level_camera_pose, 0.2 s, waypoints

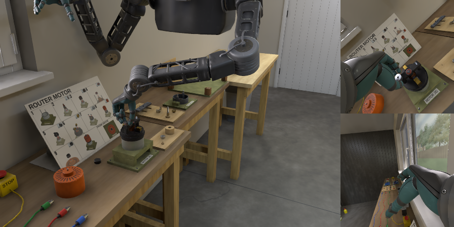R -405 123 1182, 22 62 -75, -74 -39 -54, 96, tips 15 -12 123, 21 106 124, 4 106 125, -13 107 122. L -173 521 1124, 0 100 0, 76 0 -65, 25, tips 15 -27 124, 23 -67 126, 6 -67 125, -10 -41 65. Base. Camera 1548, 0 40 92, 100 1 0
R399531546522562425426461446096t500500500i500500500m500500500r500500500 L457630531500600500576500435025t500500500i500500500m500500500r500500500 B500500500

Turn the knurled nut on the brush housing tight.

L457630531500600500593500464026r500500501
